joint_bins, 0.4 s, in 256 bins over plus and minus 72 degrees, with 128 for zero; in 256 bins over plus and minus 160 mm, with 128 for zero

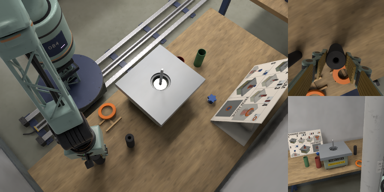R joints 18 45 110 0 25 17, 722 -233 125, 0 0 -100, -58 -82 0, 49. Torso joints 155. Camera 995 -232 1113, -29 30 -91, 72 69 0

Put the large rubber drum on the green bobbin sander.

121 118 131 128 135 143 56 128
